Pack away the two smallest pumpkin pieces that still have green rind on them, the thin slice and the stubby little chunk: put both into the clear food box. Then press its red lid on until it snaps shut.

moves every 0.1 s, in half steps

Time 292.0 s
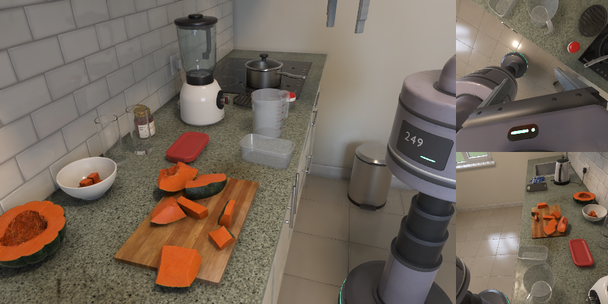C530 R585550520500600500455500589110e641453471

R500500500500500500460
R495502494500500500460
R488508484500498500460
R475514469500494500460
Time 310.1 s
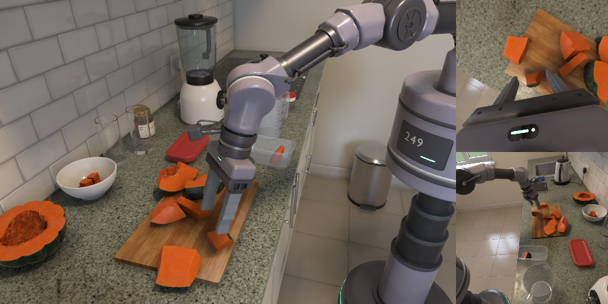C530 R487615382472595487458500591069e575528424

hold
hold
hold
R499508498
R500518500
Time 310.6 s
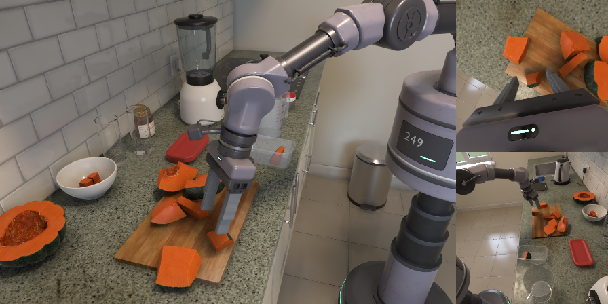C530 R487615382472595487458500591069e575529424

R500534500500498500500
R500548500
R498552501
R500550500500500500494
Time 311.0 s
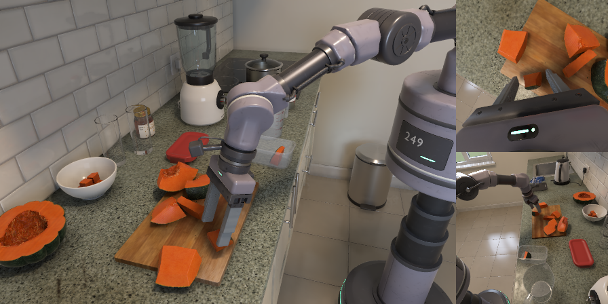C530 R487625382472595487457500590069e575536424

R500536500
R499522498
R500512500498500501494
hold
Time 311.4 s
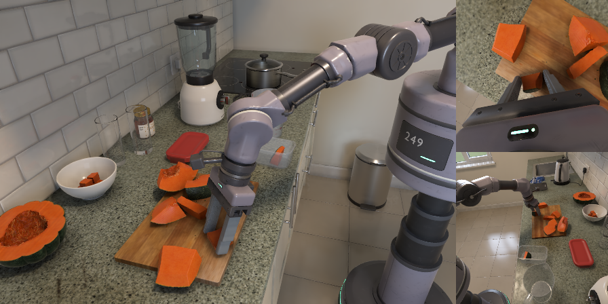C530 R487630382472595487457500590056e575542424

R498500501500500500494
hold
R499502498500500500494
hold
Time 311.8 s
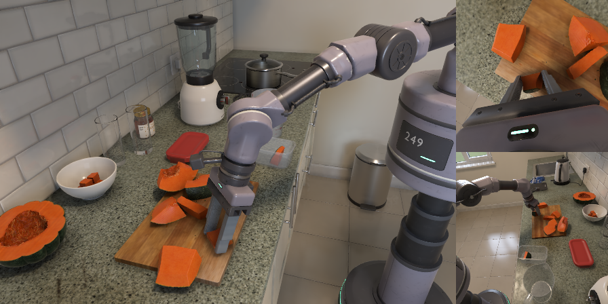C530 R487630382472595487457500590049e575543424

hold
hold
R500500500500500500494
R500494500
R500482500
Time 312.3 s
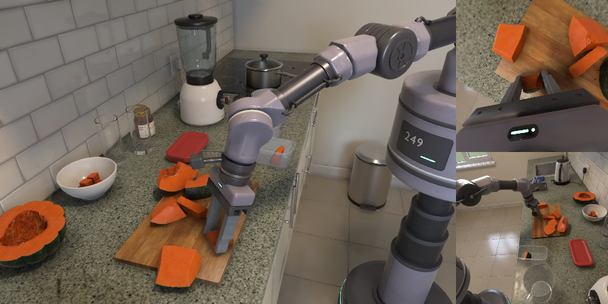C530 R487629382472595487457500590049e575542424

R501462502
R501438502
R506426515499510496500
R513430538499526491500
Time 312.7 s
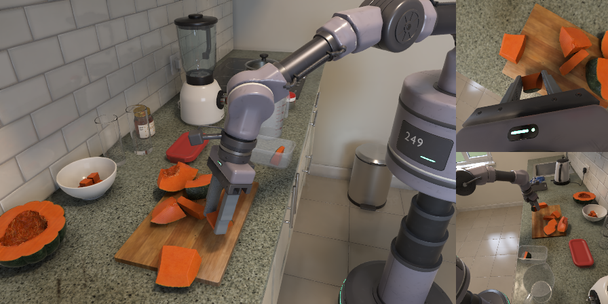C530 R487616384473595488463501593049e575529424

R519450560498544487500
R528476579497558482500
R532494591496568481500
R532500598499574481500
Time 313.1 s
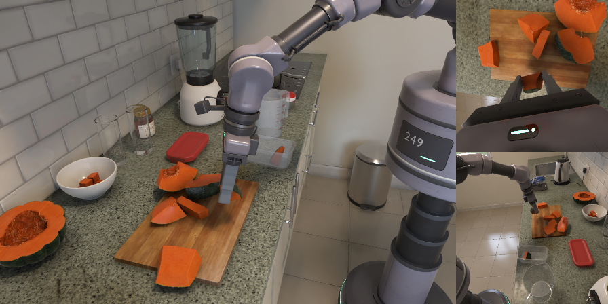C530 R493611402480598495507507599049e575514430

R533502602500576483500
R534502601502576486500
R534502601505578486500
R533502602506578488500
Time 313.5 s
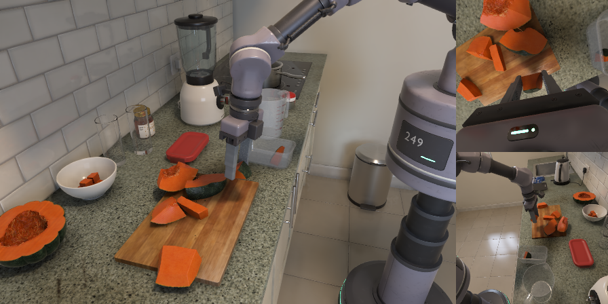C530 R501612423490599504561503579049e575507438

R533502602509578491500
R534502601511578492500
R534502601512578493500
R533502602515578497500
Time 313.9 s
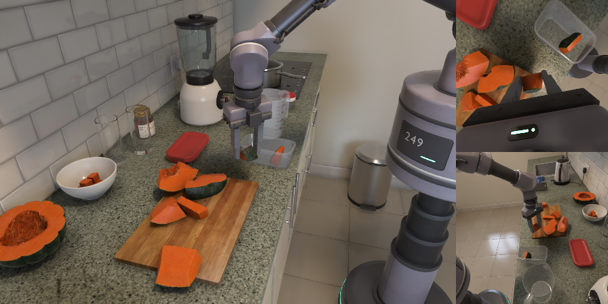C530 R508612445500599514595495532048e575503446

R533500602516576498500
R534500601517576500500
R531504596520574503500
R527510587520566503500
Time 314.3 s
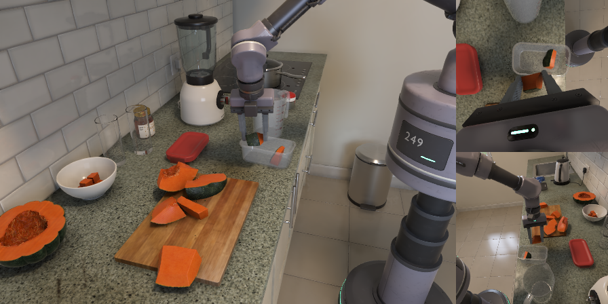C530 R515613466510597523597496476048e574502455

R522512568517552503500
R515510544511534502500
R508506521507518502500
R503504510504508502500
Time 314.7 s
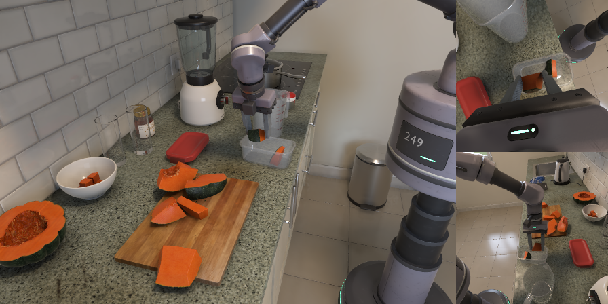C530 R518614475514595527589500455048e574503458

hold
hold
R500500500
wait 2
R502508506
R507518512
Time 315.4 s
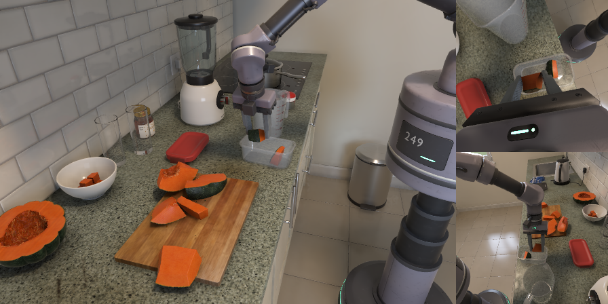C530 R518615476514595528589500455048e573504459

R508534514
R507548512500498500500
R504558509
R501560504
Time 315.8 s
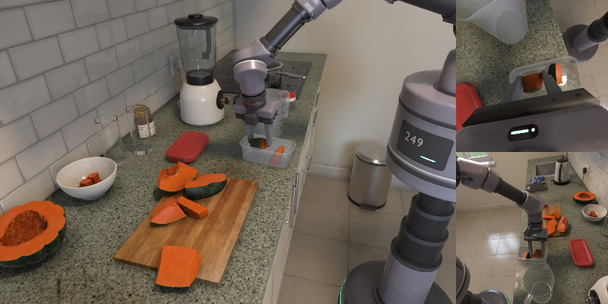C530 R520625478514595528589500455048e571509460

R500546500
R500528500500500500510
R500514500500500500507
R500506500
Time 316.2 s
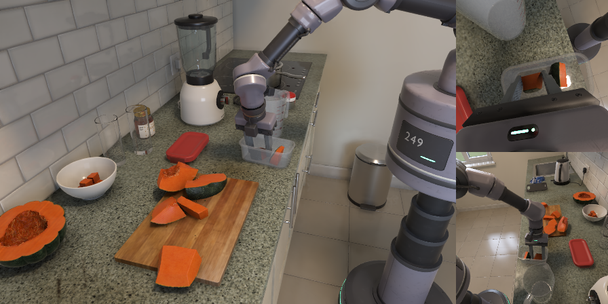C530 R520632478514595528589499455051e569515460

hold
hold
hold
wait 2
R500488500
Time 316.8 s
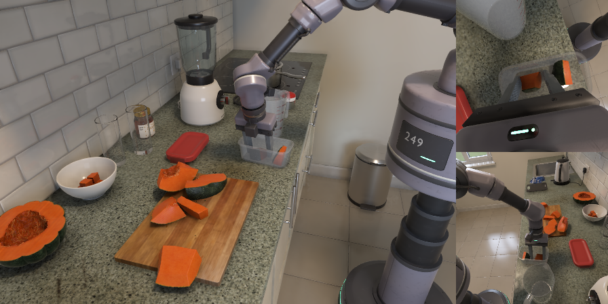C530 R520633478514595528589500455055e569515460

R500474500
R500450500
R498432501
R491424501500500503500
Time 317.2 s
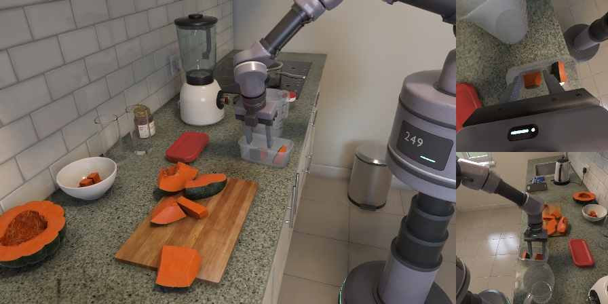C530 R519622478514595528590500455055e572507460

R482430503498498504500
R459452508495496511500
R435476513493494518494
R415494515489490523500
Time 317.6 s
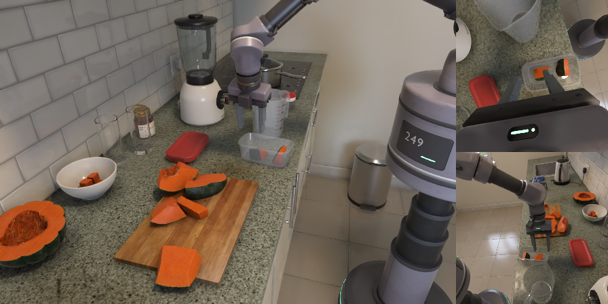C530 R511611480505597525590506458055e574502462

R401502518490488527500
R398504520490488530500
R395502520489488533494
R394502521490488534500
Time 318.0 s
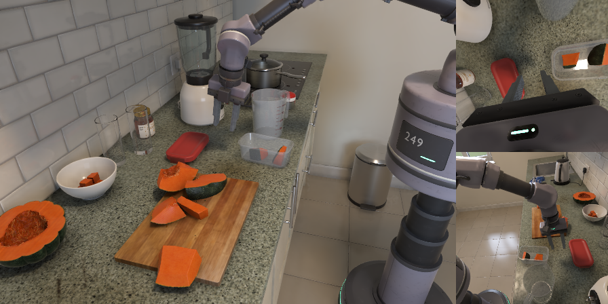C530 R489611484484597517591521465043e571509467

R394504518490490534494
R400508519492490533500
R409516517494490529494
R431538514495492524500
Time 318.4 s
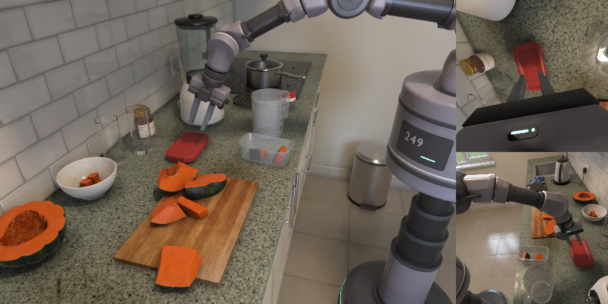C530 R468613488462592509587539469031e568523472

R455556506496494515494
R477550502497498510500
R491534501499500506494
R498518501
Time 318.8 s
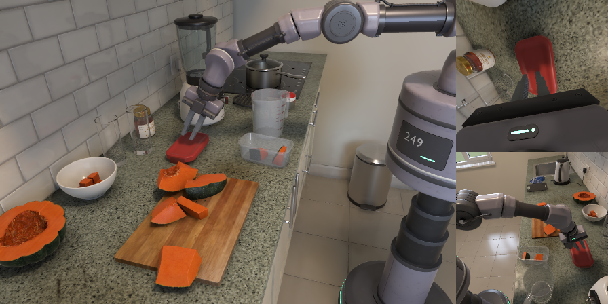C530 R462623490456590507585544470019e567536474

R498508501501500502494
hold
R499502498500500500496
hold
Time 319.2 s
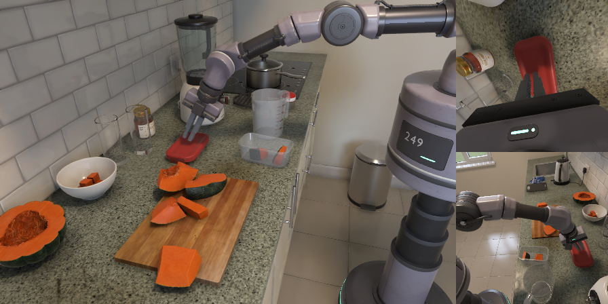C530 R462624490456589507585545471009e567537474

R500500500500498500497
hold
R500500500500500500497
R500500500
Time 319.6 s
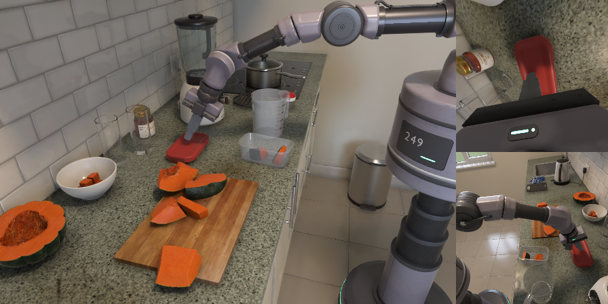C530 R462624490455589507585544471000e567537474

R500502500
R500510500
R500520500
R500524500
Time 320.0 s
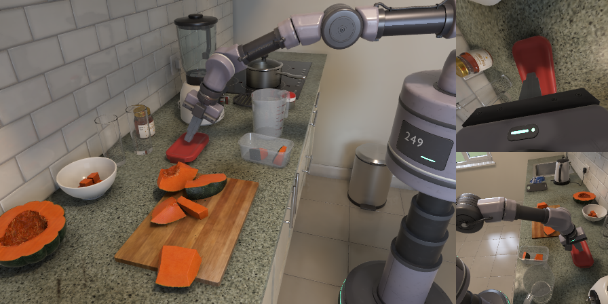C530 R462626489456589507585544471000e567540474

R500522500
R506516501499502498500
R512506503498502497500
R524506505497500490500
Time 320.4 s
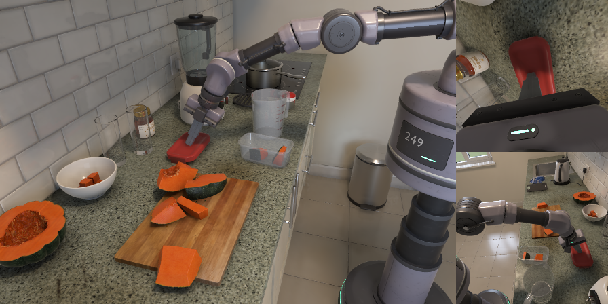C530 R463628490456590507585543470000e567541474

R533506508497500485500
R540506510497500482500
R544506510496500481500
R546506509496500481500
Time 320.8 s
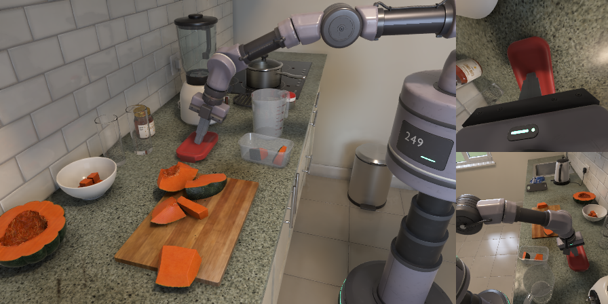C530 R471629492467594504589533469000e568538476

R546506509495500479500
R545508511496500478500
R545508511497500480500
R544506510496500481500
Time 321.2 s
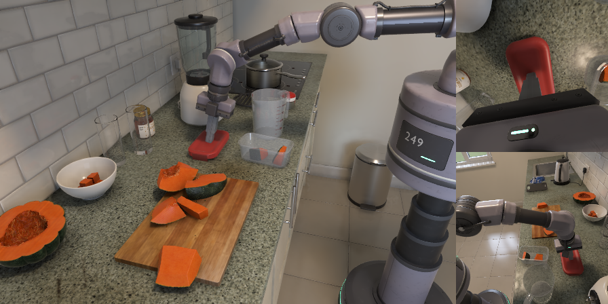C530 R480629494480598502593519469000e568538478

R540506508497500482500
R531506505498500487500
R520504503499500491500
R511494502498500494500
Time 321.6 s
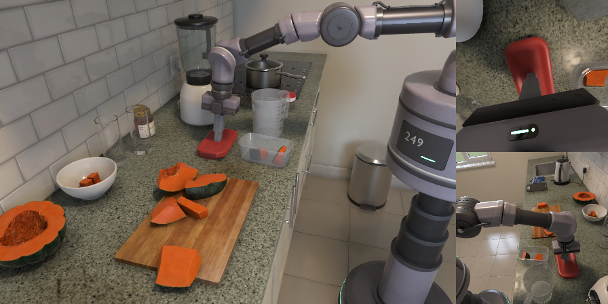C530 R486629495489599500594510469000e568539479

R506484501498500497540
R502476499500500500540
R502476499500500500540
R500484500500500500540
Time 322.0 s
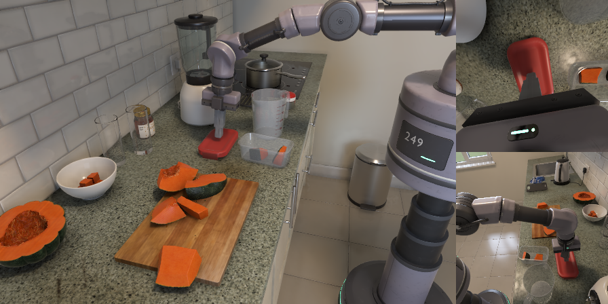C530 R487625495490600499595509469000e568535479

R500494500500500500540
R500498500500500500540
R500500500500500500540
R500500500499500498540
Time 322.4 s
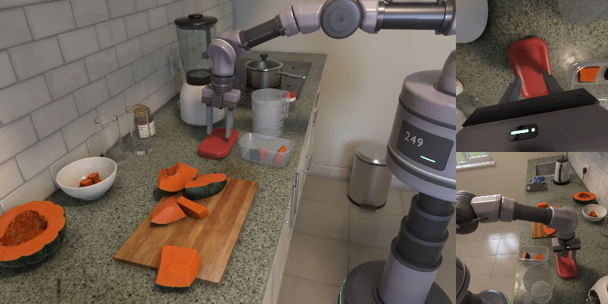C530 R487624495490600499595509469063e568534479

R500500500500500500540
R500502500502500499527
R502500499
hold
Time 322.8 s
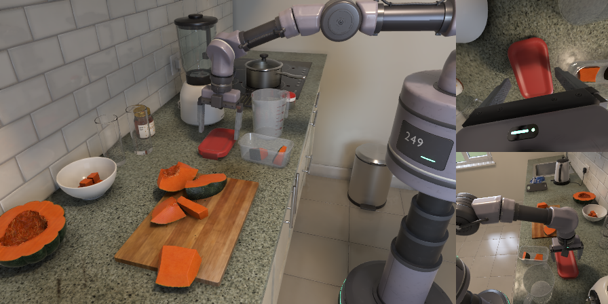C530 R487624495491600500595508469110e568535479

hold
hold
R498508501
R498520501
